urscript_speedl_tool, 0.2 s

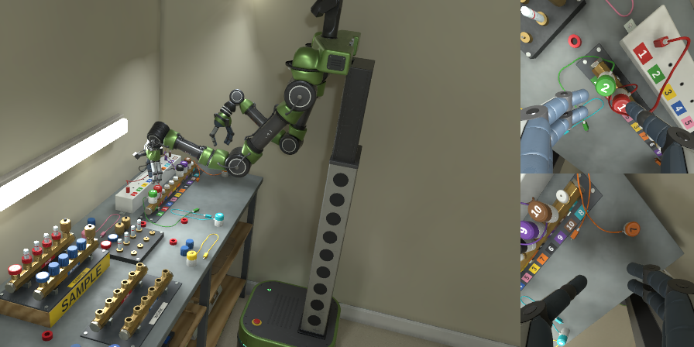R -101 900 2300, 0 100 0, 81 0 59, 49, tips 0 -34 145, 12 32 147, -12 33 147. L -364 945 1925, 3 100 -2, -52 3 86, 45, tips 0 32 145, 12 -31 147, -12 -31 146. Base. Camera 1119, 4 41 91, 99 -10 0

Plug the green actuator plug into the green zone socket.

speedl(in_tool([0.000, 0.000, 0.000, 0.00, 0.00, 0.00]), a=5) # right
rq_move(155) # right
set_thumb([0.000, 0.000, 0.000]) # right
set_index([0.000, 0.000, 0.000]) # right
set_middle([0.000, 0.000, 0.000]) # right
speedl(in_tool([-0.110, -0.041, 0.078, 0.07, -0.46, -0.36]), a=5) # left
rq_move(207) # left
set_thumb([0.000, -0.035, 0.000]) # left
set_index([0.000, 0.035, 0.000]) # left
set_middle([0.000, 0.035, 0.000]) # left
set_base([0.000, 0.000, 0.00])
